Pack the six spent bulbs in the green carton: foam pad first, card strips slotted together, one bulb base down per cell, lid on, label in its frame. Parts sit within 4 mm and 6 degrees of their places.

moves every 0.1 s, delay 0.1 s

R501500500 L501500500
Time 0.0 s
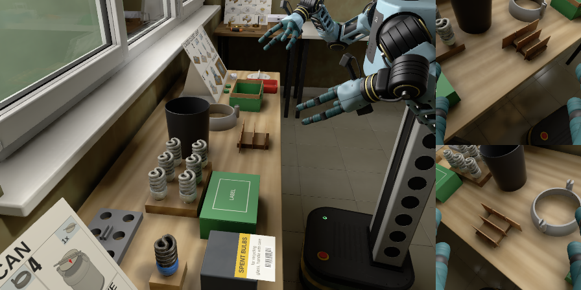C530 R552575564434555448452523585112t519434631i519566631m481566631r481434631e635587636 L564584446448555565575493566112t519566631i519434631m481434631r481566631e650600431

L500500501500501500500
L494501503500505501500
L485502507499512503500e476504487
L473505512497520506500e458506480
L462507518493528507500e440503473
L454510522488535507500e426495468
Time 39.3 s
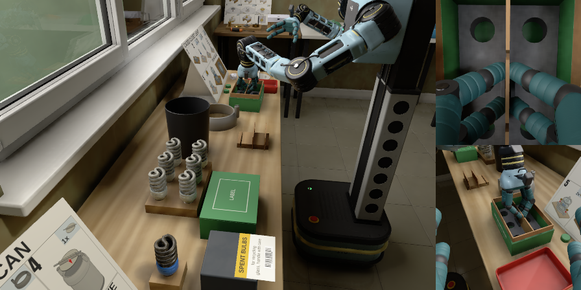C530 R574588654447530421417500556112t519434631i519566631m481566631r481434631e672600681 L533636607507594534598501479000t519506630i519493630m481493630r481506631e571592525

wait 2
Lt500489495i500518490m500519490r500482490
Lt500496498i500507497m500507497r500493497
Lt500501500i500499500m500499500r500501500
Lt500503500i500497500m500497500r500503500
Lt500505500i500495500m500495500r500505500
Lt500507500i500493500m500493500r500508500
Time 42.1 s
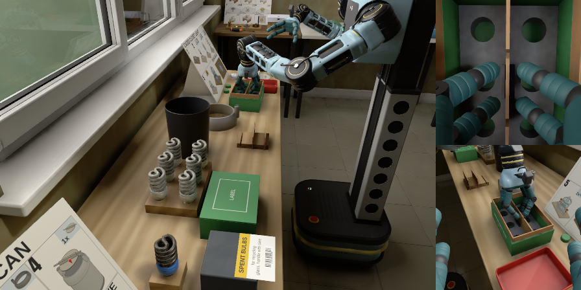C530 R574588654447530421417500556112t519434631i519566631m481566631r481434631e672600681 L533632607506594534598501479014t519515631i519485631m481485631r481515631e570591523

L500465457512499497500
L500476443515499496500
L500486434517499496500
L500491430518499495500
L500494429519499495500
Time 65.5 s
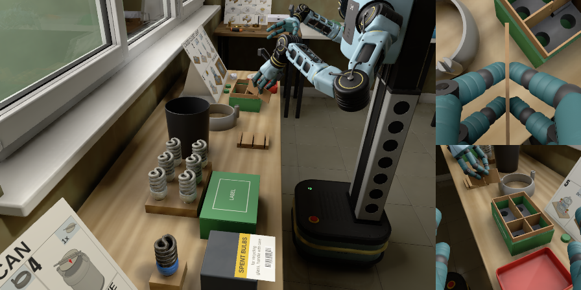C530 R574588654447531421417500556112t519434631i519566631m481566631r481434631e672600681 L541617566463584539572499569000t519506630i519492630m481493631r481506631e593588477

L494496549496476495500
L490500547496477494500
L488503545495478492500
L485506544495478491500
L484508543496479490500
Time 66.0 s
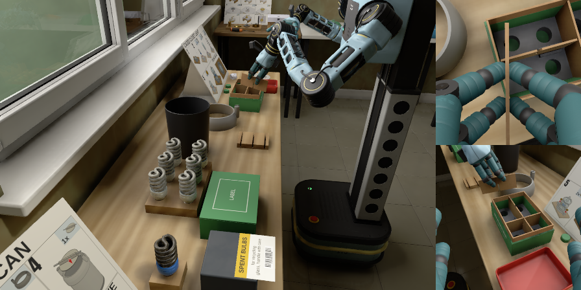C530 R574588654447531421417500556112t519434631i519566631m481566631r481434631e672600681 L536616588461590519542499591000t519506630i519492630m481493631r481506631e577597513

L486508536496482492500e487491554
L490506527497487494500
L494504515499492497500
hold
hold
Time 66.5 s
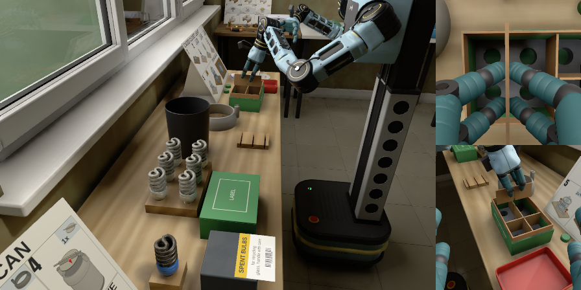C530 R574588654447530421417500556112t519434631i519566631m481566631r481434631e672600681 L532619600467594507522500598000t519506630i519492630m481493631r481506631e573594528

hold
L501500499500500500500
hold
hold
L501501499500500502500
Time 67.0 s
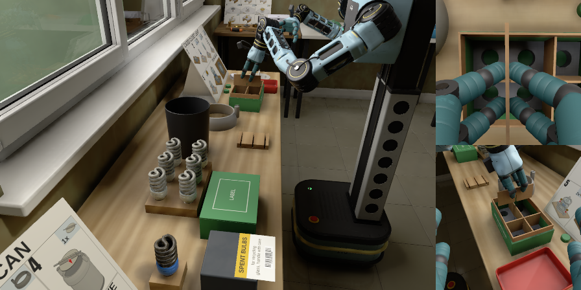C530 R574588654447530421417500556112t519434631i519566631m481566631r481434631e672600681 L531619601467594507521500598000t519506630i519492630m481493631r481506631e573594529

L501503500500501504500
L502505500501502506500
L502506500
L502507499501501503500
L501507499500500502500
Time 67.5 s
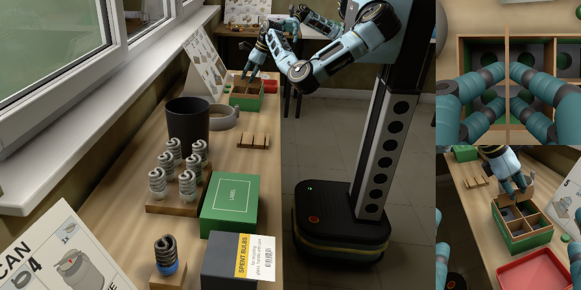C530 R574588654447530421417500556112t519434631i519566631m481566631r481434631e672600681 L531621601462592508522501597000t519506630i519492630m481493631r481506631e574595527

L502505498
L503504498500500500500
L502504499500500498500
L501505499499500496500
L499505500499500495500
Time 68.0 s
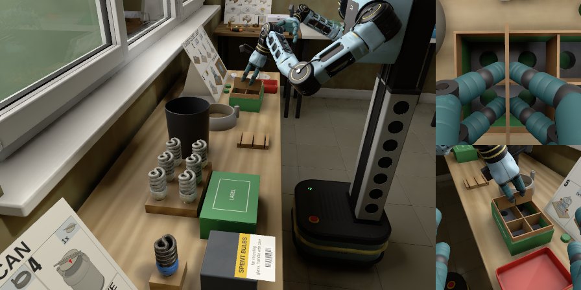C530 R574588654447530421417500556112t519434631i519566631m481566631r481434631e672600681 L532623601462592508522501598000t519506630i519492630m481493631r481506631e575596527

L499506500499500496500
L499506499
L500507499500500499500
L500507499t500487494i500522487
L500507499
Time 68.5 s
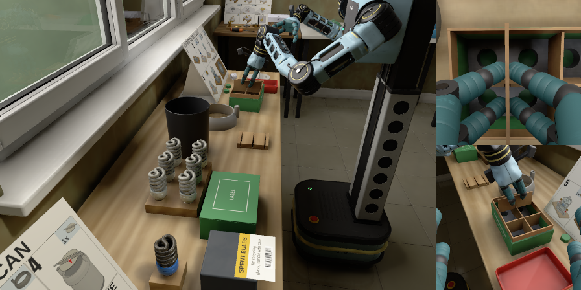C530 R574588654447530421417500556112t519434631i519566631m481566631r481434631e672600681 L531626601466594507522501597000t519506630i519492630m481493631r481506631e575596528

L500507499
L501507498
L501507499
L501507499
L501507499
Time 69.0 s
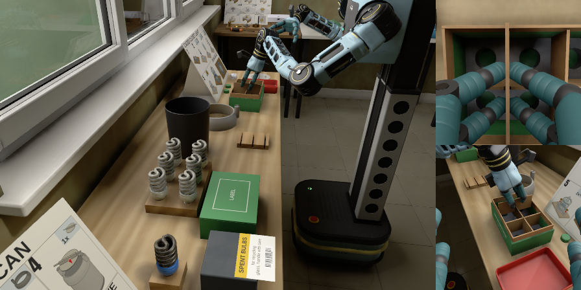C530 R574588654447530421417500556112t519434631i519566631m481566631r481434631e672600681 L531629601466594507522501597000t519506631i519492630m481493631r481506631e576597528

L501507499
L501507499
L501506499
L501507499
L500507499
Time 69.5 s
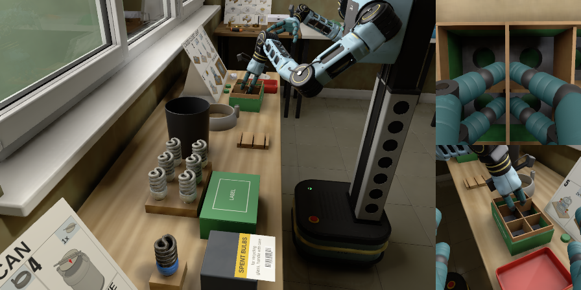C530 R574588654447530421417500556112t519434631i519566631m481566631r481434631e672600681 L531632601466594507522501597000t519506631i519492630m481493631r481506631e576598528

L500507499
L501506499
L501506499
L501505499
L501504499
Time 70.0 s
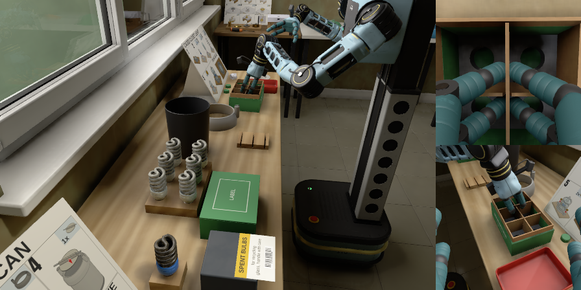C530 R574588654447530421417500556112t519434631i519566631m481566631r481434631e672600681 L531635601466594507522501597000t519506631i519492630m481493631r481506631e577599527

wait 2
Lt500488494i500520488m500521488r500480488
Lt500495498i500509496m500510496r500490496
L500500499t500501500i500499500m500499500r500501500
Lt500503500i500497500m500497500r500503500
Lt500504500i500496500m500496500r500504500
Lt500508500i500493500m500493500r500507500
hold
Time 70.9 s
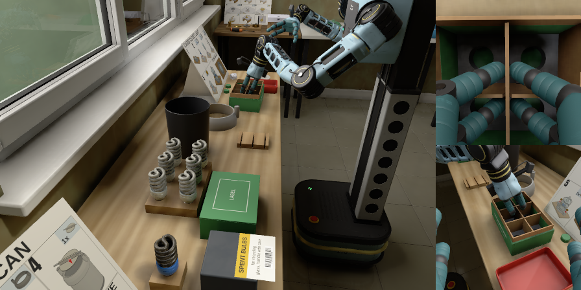C530 R574588654447530421417500556112t519434631i519566631m481566631r481434631e672600681 L531636601466594507522501597003t519509631i519489630m481490631r481509631e578599527

Li500497500m500496500
Lm500499500
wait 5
L501499498
hold
hold
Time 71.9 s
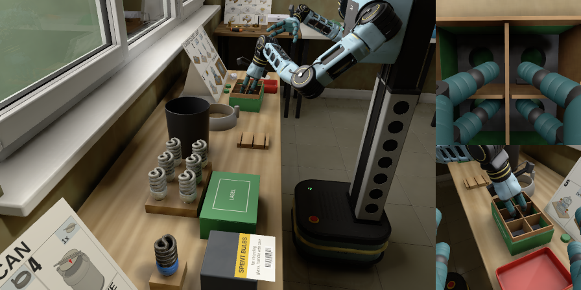C530 R574588654447530421417500556112t519434631i519566631m481566631r481434631e672600681 L531636601466594507522501597015t519515631i519485631m481485631r481515631e578599527

hold
L500487499t500503500i500497500m500497500r500503500e494494500
L500473498t500515500i500486500m500485500r500515500
L498459490501501502500t500519500i500481500m500481500r500519500
L496453478501502504500t500515500
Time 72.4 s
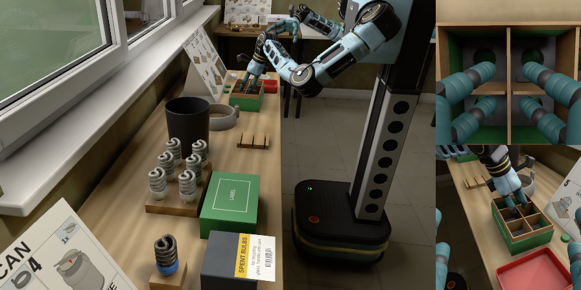C530 R574588654447530421417500556112t519434631i519566631m481566631r481434631e672600681 L531629600466594507523501597036t519527631i519475631m481475631r481525631e576597526

L493458461502504508500i500491500
L492468446503505510500e503495445
L491478436504506511500e511496432
L490482432504506511500e518493427
L491484431503506511500e524490427
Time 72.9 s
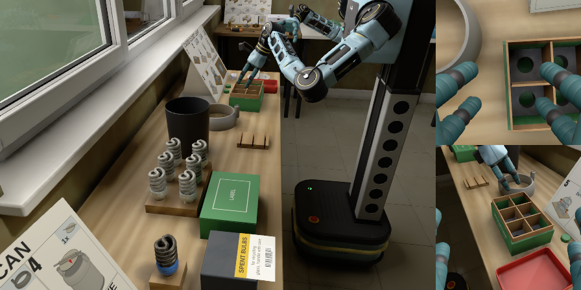C530 R574588654447530421417500556112t519434631i519566631m481566631r481434631e672600681 L528617583456589514528499596052t519534631i519466631m481466631r481534631e576596511

L490485431503506511500e530484427
L490485430503506511500e536477428
L490485430504506511500e542468429
L491485431504506511500e546458432
L491484431503506511500
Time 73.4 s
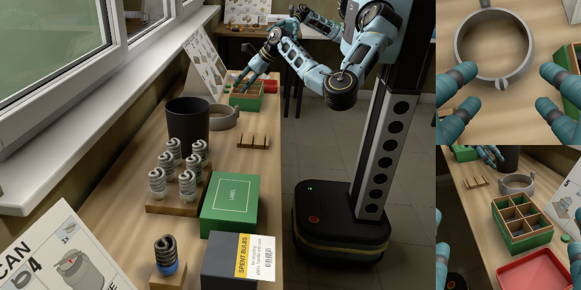C530 R574588654447530421417500556112t519434631i519566631m481566631r481434631e672600681 L523610554444580523537499593052t519534631i519466631m481466631r481534631e589589481

L492483432503505510500
L493482433502503509500
L494480434501500506500
L494478436500498503500e529393487
L494477436500496501500
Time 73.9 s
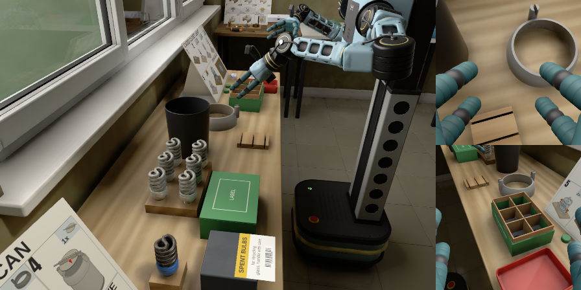C530 R574588654447530421417500556112t519434631i519566631m481566631r481434631e672600681 L520604526436571528541501591052t519534631i519466631m481466631r481534631e608558458

L493478434500494500500
L489482432500492500500
L485489432500492500500
L478500434500491499500
L473510438499491497500
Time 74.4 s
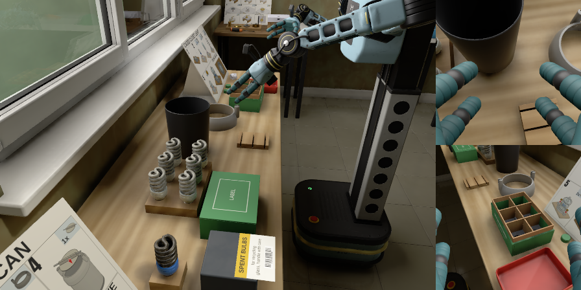C530 R574588654447530421417500556112t519434631i519566631m481566631r481434631e672600681 L515597499434571523533500594052t519534631i519466631m481466631r481534631e617528460

L467519444499491496500
L464526449499491496500
L463530452499491496500
L465531453499491497500
L472528460499491497500
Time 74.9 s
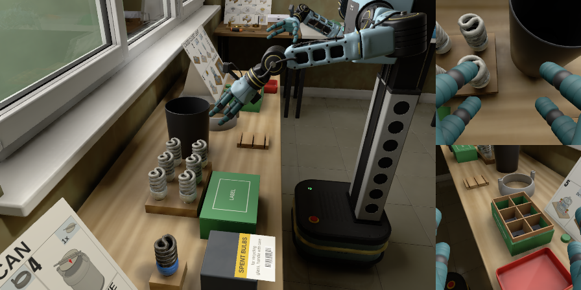C530 R574588654447531421417500556112t519434631i519566631m481566631r481434631e672600681 L500605476435575515522499598052t519534631i519466631m481466631r481534631e611545457

L479523470499493497500
L488515484
hold
hold
hold
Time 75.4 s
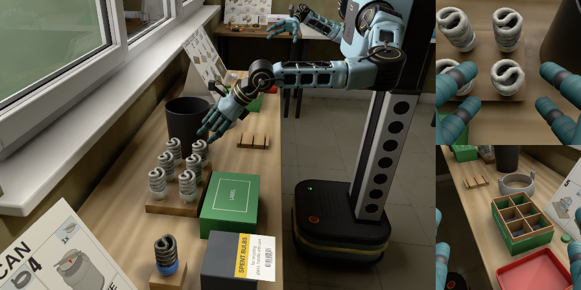C530 R574588654447531421417500556112t519434631i519566631m481566631r481434631e672600681 L493613466437577510515499599052t519534631i519466631m481466631r481534631e605566461

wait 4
L501499501
hold
L501499501
hold
hold
L497502500499499497500
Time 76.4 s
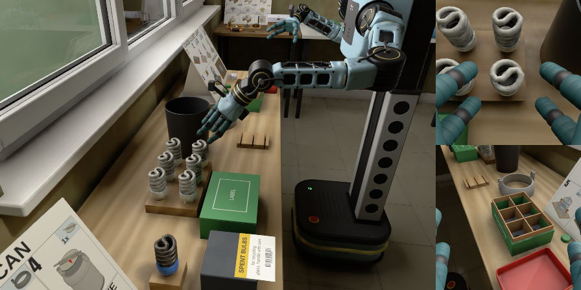C530 R574588654447531421417500556112t519434631i519566631m481566631r481434631e672600681 L493613467437577510515500599052t519534631i519466631m481466631r481534631e605566461

L493505501499499494500
L487508502498500490500
L485511503497500487500
L487513504498500489500
L491515504498500492500
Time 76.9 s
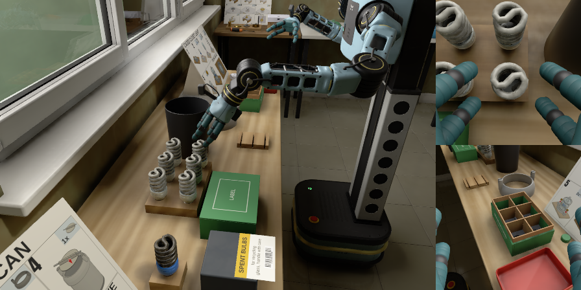C530 R574588654447531421417500556112t519434631i519566631m481566631r481434631e672600681 L489617467446584508515500599052t519534631i519466631m481466631r481534631e597572466

L496517502
L499518501
L500519500
L501518500
L501513500
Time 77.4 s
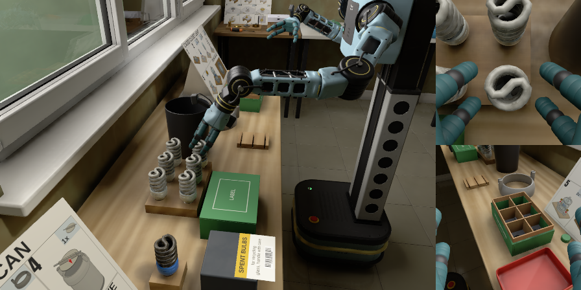C530 R574588654447531421417500556112t519434631i519566631m481566631r481434631e672600681 L487624467451587507515500599052t519534631i519466631m481466631r481534631e591576471

hold
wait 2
L501499501
hold
Lt500495500i500505500m500505500r500495500
hold
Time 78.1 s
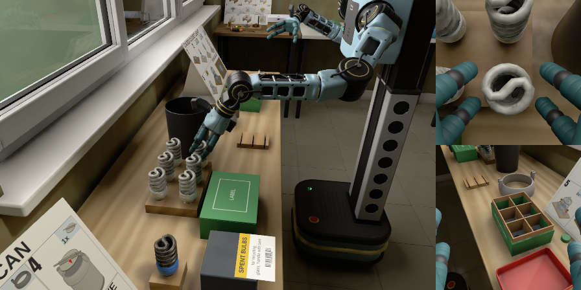C530 R574588654447531421417500556112t519434631i519566631m481566631r481434631e672600681 L487627467451587507514500599052t519534631i519466631m481466631r481534631e591577471

Lt500495500i500505500m500505500r500495500
Lt500495500i500505500m500505500r500495500
Lt500495500i500505500m500505500r500495500
Lt500495500i500505500m500505500r500495500
Lt500495500i500505500m500505500r500495500
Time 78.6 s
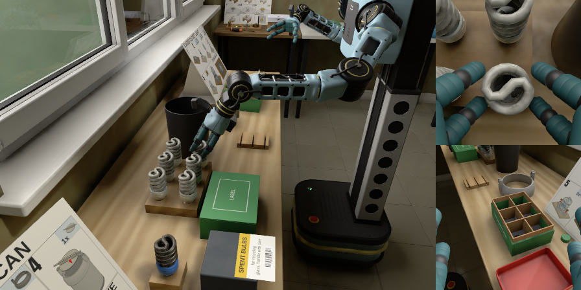C530 R574588654447531421417500556112t519434631i519566631m481566631r481434631e672600681 L488627467451587507514500599037t519526631i519473631m481473631r481527631e591577471

Lt500495500i500505500m500505500r500494500
Lt500500499i500501500m500501500r500494500
Lt500497499i500505499m500505499r500495499
Lt500492498i500513496m500513496r500489496
Lt500488497i500519494m500519494r500483494
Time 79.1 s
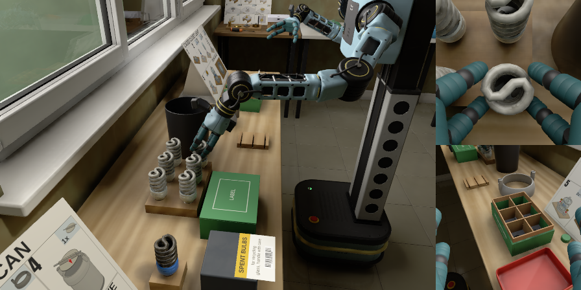C530 R574588654447531421417500556112t519434631i519566631m481566631r481434631e672600681 L488627467451587507514500599032t519524631i519475631m481475632r481523632e591577471

Lt500491497i500515495m500515495r500487495
Lt500492498i500514496
Lr500487496
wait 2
L501485500
L502471501
L511456507500503500500
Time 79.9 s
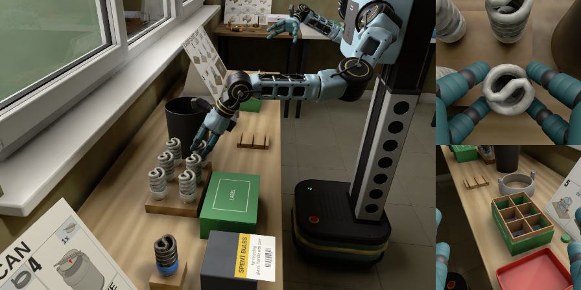C530 R574588654447531421417500556112t519434631i519566631m481566631r481434631e672600681 L487626467451587507514500599030t519522631i519477631m481477631r481523631e591577471

L521449515500506500500i500515496m500515496r500486496
L534449523500509500500t500490497i500516495m500517495r500484495
L542454531500512500500t500489497i500518494m500518494r500482494
L543463542500515499500t499488496i500519493m500519493r500481493
L539471551500517499500
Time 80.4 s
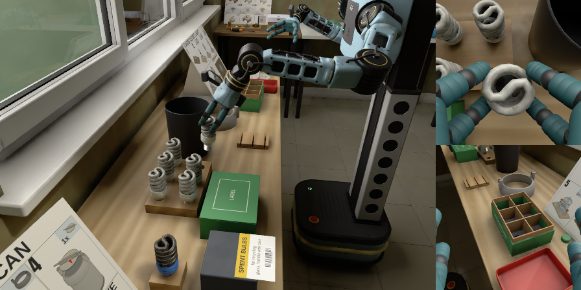C530 R574588654447530421417500556112t519434631i519566631m481566631r481434631e672600681 L498605475450586511524501597029t519522631i519477631m481477631r481522631e602565461

L531480559501520498500
L524488564501523498500e501496499
L518495567501525498500
L515499570500525499500
L512500572500525499500
